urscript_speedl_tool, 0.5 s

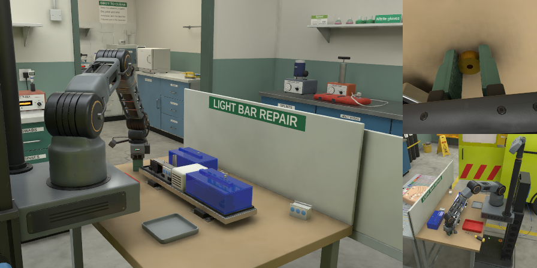R -244 499 1492, 0 100 0, -14 0 99, 23. Base. Camera 513, 0 23 97, 100 -2 0

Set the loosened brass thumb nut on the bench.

speedl(in_tool([0.000, 0.001, 0.000, 0.00, 0.00, 0.00]), a=5)
rq_move(156)
set_base([0.000, 0.000, 0.000])
